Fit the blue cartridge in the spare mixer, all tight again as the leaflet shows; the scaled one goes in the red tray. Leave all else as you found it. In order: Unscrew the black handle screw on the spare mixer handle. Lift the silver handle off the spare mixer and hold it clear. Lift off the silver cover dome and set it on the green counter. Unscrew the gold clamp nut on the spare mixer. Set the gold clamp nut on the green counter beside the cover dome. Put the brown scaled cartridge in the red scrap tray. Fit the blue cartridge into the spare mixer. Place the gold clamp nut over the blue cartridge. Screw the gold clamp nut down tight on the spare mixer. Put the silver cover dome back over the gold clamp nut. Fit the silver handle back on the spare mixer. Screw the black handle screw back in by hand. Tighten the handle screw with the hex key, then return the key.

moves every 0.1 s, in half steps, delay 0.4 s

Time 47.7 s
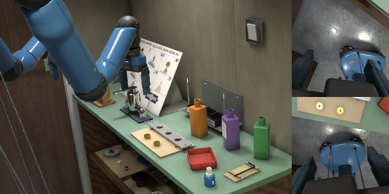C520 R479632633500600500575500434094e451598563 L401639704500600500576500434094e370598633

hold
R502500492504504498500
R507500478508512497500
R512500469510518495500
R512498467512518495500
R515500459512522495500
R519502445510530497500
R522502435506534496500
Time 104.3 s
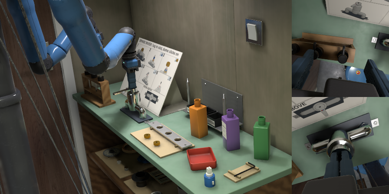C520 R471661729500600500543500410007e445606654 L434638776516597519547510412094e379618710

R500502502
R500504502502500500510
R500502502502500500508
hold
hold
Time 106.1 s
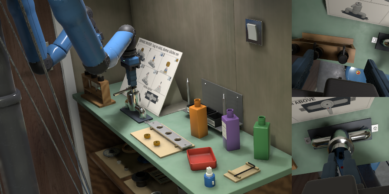C520 R471654729500600501546501411015e445606653 L434638776516597519547510412094e379617710

R532498402502500494500 L563520422492500503500
R532498404502500494510 L565522420492500505491
R532496406504500494500 L565522422490500505500
R532496406504500496510 L565520422490500505492
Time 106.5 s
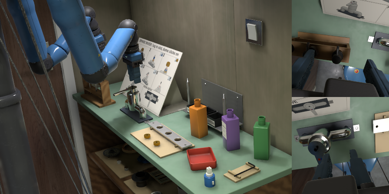C520 R478650708503600504546502411044e443613638 L441640767514598516547507412077e380618709

R532496406502500496500 L563520422490502503500
R532496404502500494510 L563520424490502503496
R532496404504500494500 L559522430492500503500
R530498412504500494500 L552526437494500502500
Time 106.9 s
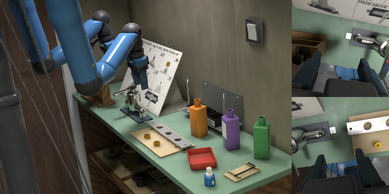C520 R484649690506599508546504412065e438617622 L454644751509599510547505412060e384617709

R517498447 L548528445496500500500
R505500482 L539528454
L524518475
hold
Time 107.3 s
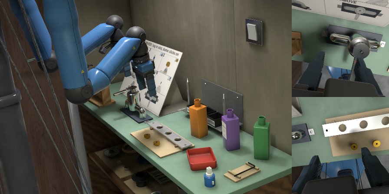C520 R490648669510599511547505412075e430618611 L466650736507600505546501411056e390616708

L500500500
hold
hold
hold
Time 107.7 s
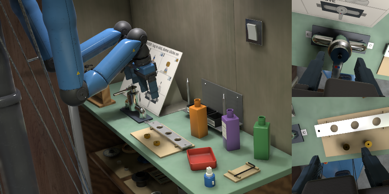C520 R491648667511599511547505412075e429618610 L472654730507600504546500411056e393616707

L496516498500500500497
L494532498
L496536498
L498532500
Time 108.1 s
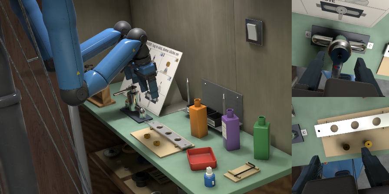C520 R491648667511599511547505412075e429618610 L471654729507600504546500411056e393616707

L498530500
L500526500
L500516500
hold
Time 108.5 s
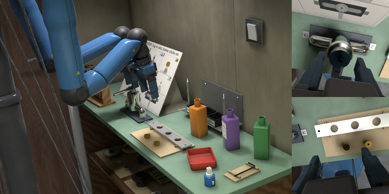C520 R491648667511599511547505412075e429618610 L471661729507600504546500411053e391616707

L500500500
L500500500498500500460
L500500500498500500460
L500498500500500500460
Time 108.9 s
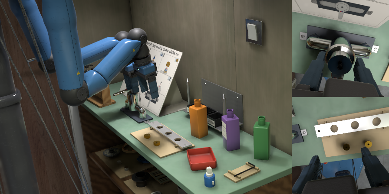C520 R491648667511599511547505412075e429618610 L471665729507600504546500411053e390616706

L500498500500500500460
L500500500500500500490
L500500500500500500490
L500498500500500500490
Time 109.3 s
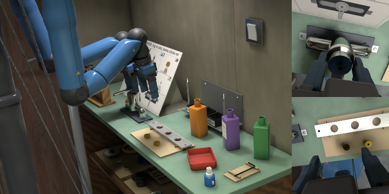C520 R491648667511599511547505412075e429618610 L471665729507600503546500411038e390616707

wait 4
L500500500
hold
hold
L500498500496500508500
L498492498493500514500
L500482500493500510500
L498468502
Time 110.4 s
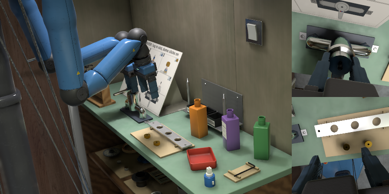C520 R491648667511599511547505412075e429618610 L471665729507600503546499411038e390616707

L493440510502500496500
R498498506 L485420521507500490500
R486502537498500502500 L465434544509500489500
R475506573496500504500 L446460567511500491500
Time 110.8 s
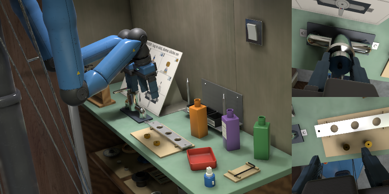C520 R491648667511599511547505412075e429618610 L471661729500600499546499411038e394615708

R470506590496500504500 L437474580510500493500
R468506592496500504500 L435478584510500495500
R468508590496500504500 L435480582510500497500
R470508588498500506500 L435480580510500499500
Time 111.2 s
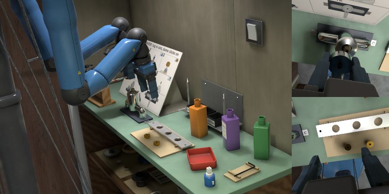C520 R489649672510599510547504412075e433618614 L465648736507600504546500411038e389616708

R471506586498500506500 L435480578510500499500
R468506588498500504500 L435478578508498499500
R468508588498500504500 L435478580508498497500
R471508586498500506500 L439480576510500495500
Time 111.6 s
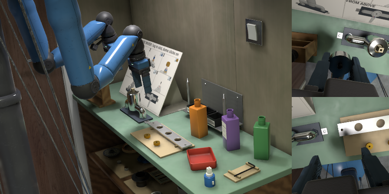C520 R483651693507600506547502412075e439616626 L451643754512599511546504411038e382617708

R473512578498500504500 L461488548
R476518571498500504500
R480524561498500504500 L500498502502500500500
R485524549498500504500
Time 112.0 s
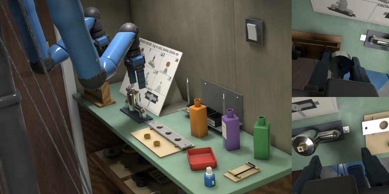C520 R476652712504600503546501411075e443612641 L437639772515597517547508412038e380617710

R490514527
hold
R498500500
hold
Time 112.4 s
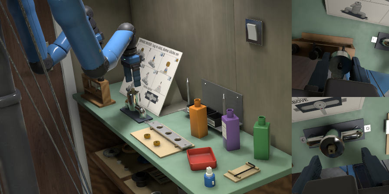C520 R471657727501600500546500411075e445606653 L434638776516597519547510412038e380617710

hold
hold
R502516500500500500497
R502534500
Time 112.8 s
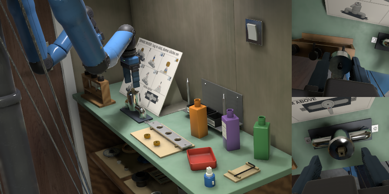C520 R471658730500600500546500411075e445606654 L434638776516597519547510412038e380617710

R500538498
R500534498
R500532498500500500500
R500530498
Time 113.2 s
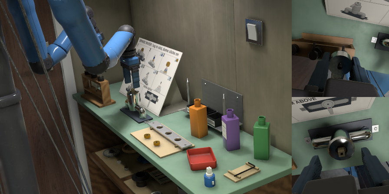C520 R471661729500600500546500411075e445606654 L434638776516597519547510412038e380617710

R500528500
R500526500
R500516500
hold
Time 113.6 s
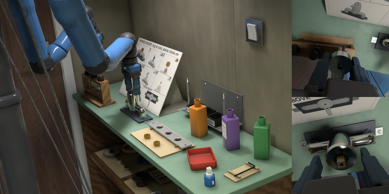C520 R471669729500600500546500411072e445606654 L434638776516597519547510412038e380617710

hold
R500498500500500500460
R500500500500500500460
R500500500500500500460
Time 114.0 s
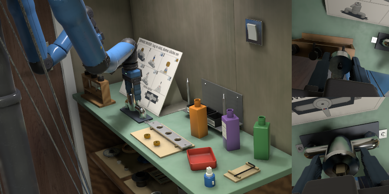C520 R471673729500600500546500411072e445606654 L434638776516597519547510412038e380617710

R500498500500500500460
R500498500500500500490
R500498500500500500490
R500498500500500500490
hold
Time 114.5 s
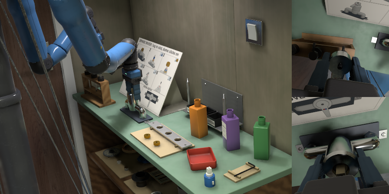C520 R471673729500600500546500411057e445606654 L434638776516597519547510412038e380617710

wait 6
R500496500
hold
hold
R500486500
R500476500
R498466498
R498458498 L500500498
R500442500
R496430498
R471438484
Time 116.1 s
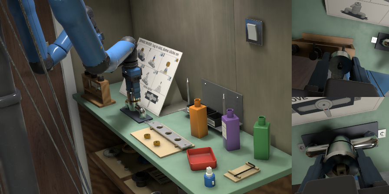C520 R471668729500600500546500411058e445606654 L434638776516597519547510412038e380617710

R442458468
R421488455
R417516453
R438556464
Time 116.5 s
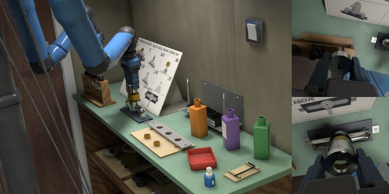C520 R470656729500600501546500411058e444607652 L434638776516597519547510412038e380617710

R467588482
R486606493
R496608498
R500602500
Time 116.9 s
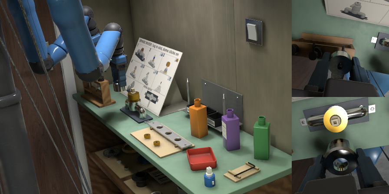C520 R454656720500600500546500411057e437612642 L434638776516597519547510412038e380617710

R500592500
R498564500
R498534498
R500520498
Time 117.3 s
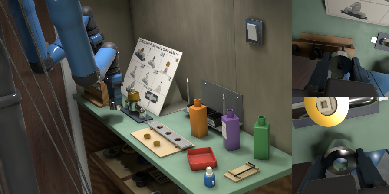C520 R451679719500600499546499411057e436613641 L434638776516597519547510412038e380617710

hold
hold
hold
R498520498500500502515
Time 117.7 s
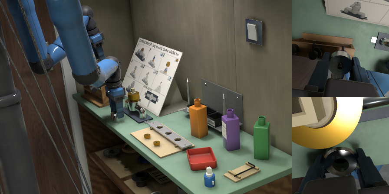C520 R451689719500600500546500411058e437612643 L434637775516597519547510412038e379617710

hold
hold
hold
hold
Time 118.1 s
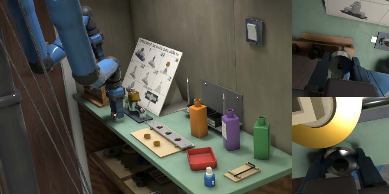C520 R451689719500600500546500411057e437612643 L434638775516597519547510412038e379617710

R502502504
hold
hold
hold
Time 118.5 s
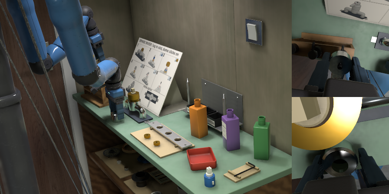C520 R451691719500600500546500411072e437612643 L434638776516597519547510412038e380618710

hold
hold
hold
hold
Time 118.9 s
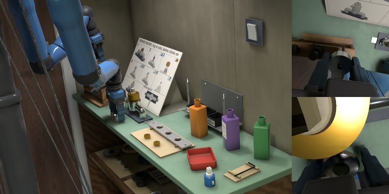C520 R451691719499600500546500411072e437612643 L434638776516597519547510412038e380617710

hold
hold
R500502500
R500502500
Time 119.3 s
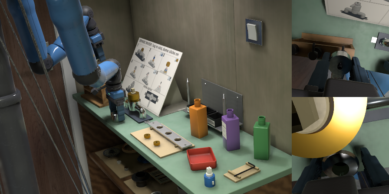C520 R451691719499600500546500411072e437612643 L434638776516597519547510412038e380617710

hold
hold
R500460500
R500418500
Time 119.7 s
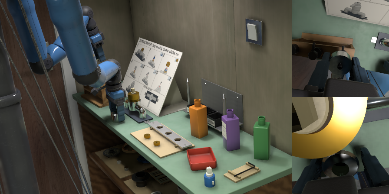C520 R451691719499600500546500411072e437612643 L434638776516597519547510412038e380617710

R500404498
R500408498
R508408504
R519414511498500500497
R545440525
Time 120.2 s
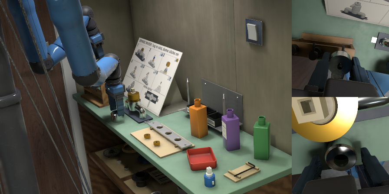C520 R451680719500600500546501411072e436613640 L434638776516597519547510412038e380617710

R568468536
R579488543500500500497
R577498543
R549502525
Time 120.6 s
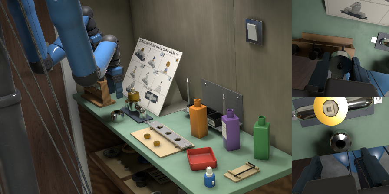C520 R456660721500600500546500411069e438611644 L434638776516597519547510412038e380617710

R516500507
hold
hold
hold
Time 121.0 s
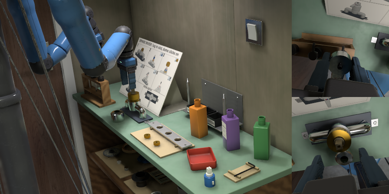C520 R471659729499600500546500411066e445606654 L434638776516597519547510412038e380617710

hold
R500520502
R498538502500500500497
R498542500
